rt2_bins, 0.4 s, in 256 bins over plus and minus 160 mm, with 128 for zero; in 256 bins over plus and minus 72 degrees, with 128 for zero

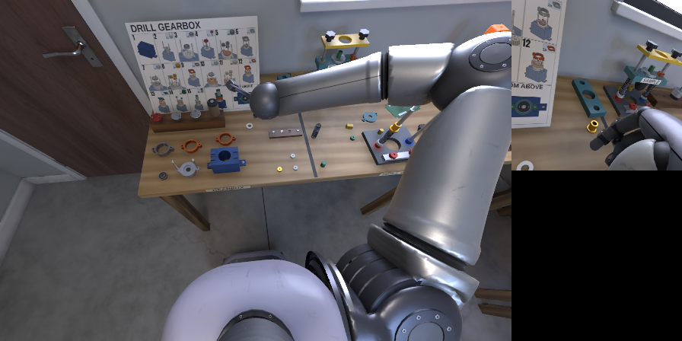R 542 -69 166, 29 29 -91, 71 -71 0, 25, tips 13 13 105, 13 65 105, 5 36 62, -8 34 55. Base. Head -6 63. Camera 114 -8 616, 45 -4 -89, -10 -99 0

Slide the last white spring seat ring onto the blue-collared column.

0 153 133 86 128 128 128 176 128 128 128 128 128 128 128 128 128 128 128 128 128 128 128 128 128
